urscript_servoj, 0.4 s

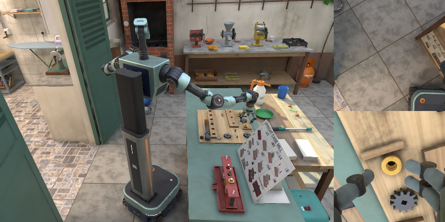R joints 29 45 51 38 -89 -134, 485 -619 66, 0 0 -100, -30 95 0, 38, tips 0 -28 146, 12 27 147, -12 27 146. L joints 14 62 102 -119 83 -79, 542 488 253, 44 0 -90, 0 -100 0, 126, tips 0 75 145, 12 -74 147, -12 -74 147. Torso joints 823. Base. Camera -1020 -1025 1100, 66 53 -53, 60 -80 -4
servoj([0.5117, 0.7796, 0.8907, 0.6588, -1.5607, -2.3372]) # right
rq_move(178) # right
set_thumb([0.000, -0.028, 0.146]) # right
set_index([0.012, 0.027, 0.147]) # right
set_middle([-0.012, 0.027, 0.146]) # right
servoj([0.2369, 1.0862, 1.7813, -2.0850, 1.4519, -1.3828]) # left
rq_move(0) # left
set_thumb([0.000, 0.075, 0.145]) # left
set_index([0.012, -0.074, 0.147]) # left
set_middle([-0.012, -0.074, 0.147]) # left
set_torso([0.823])
set_base([0.000, 0.000, 0.0000])

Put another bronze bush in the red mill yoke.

servoj([0.5291, 0.7437, 0.8076, 0.6247, -1.4956, -2.3761]) # right
rq_move(177) # right
